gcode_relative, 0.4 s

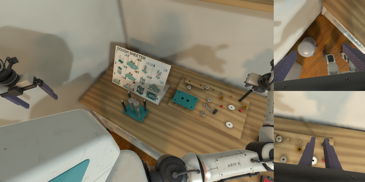R 296 -858 197, 35 -39 -85, -75 -66 0, 23. L 509 222 348, 0 0 -100, 0 -100 0, 128. Base. Camera 44 -180 890, 54 -8 -84, -30 -95 -10

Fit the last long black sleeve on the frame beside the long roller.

T1 G91 G1 X-8.4 Y-30.9 Z-23.0 A-0.1 B-0.2 C-0.8 S23.2
